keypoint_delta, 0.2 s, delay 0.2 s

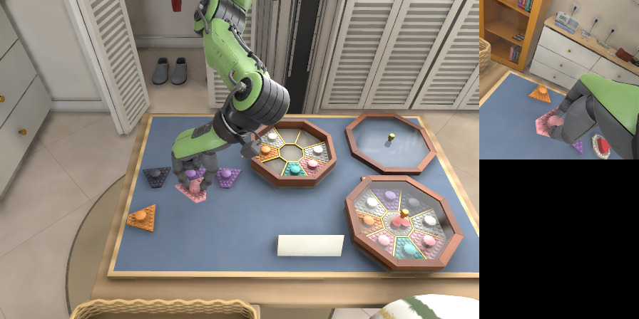R -83 512 387, -7 99 -12, -99 -5 15, 8, tips 15 29 124, 15 60 126, 6 45 63, -10 43 56. Base. Camera 604, 1 75 66, 100 -1 0

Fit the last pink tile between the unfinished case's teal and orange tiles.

R529489544501489459520486436t501511497i502489497m500500500r500499501 B500500500
